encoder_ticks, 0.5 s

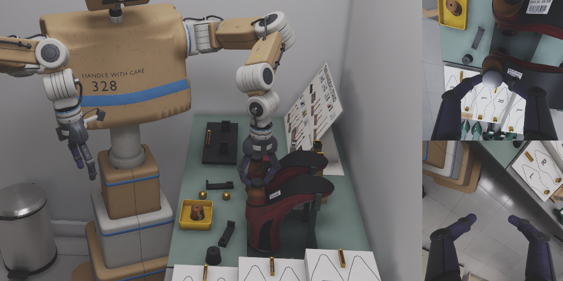R joints 123 27 -106 108 -72 23 158, 386 -168 341, 7 13 -99, 96 26 10, 57, tips 0 -37 146, 0 36 147. L joints 113 26 -123 82 -70 23 46, 458 278 252, -1 -1 -100, 15 99 -1, 32, tips 0 24 146, 0 -24 146. Torso joints 544. Base. Camera 1560 -250 1106, -81 29 -51, 33 94 1
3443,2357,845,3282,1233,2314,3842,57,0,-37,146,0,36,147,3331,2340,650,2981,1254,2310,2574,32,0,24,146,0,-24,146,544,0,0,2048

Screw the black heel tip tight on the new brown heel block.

3444,2357,845,3283,1232,2315,3843,56,0,-37,146,0,36,147,3362,2323,587,2992,1309,2343,1877,17,0,8,140,0,-2,138,544,0,0,2048
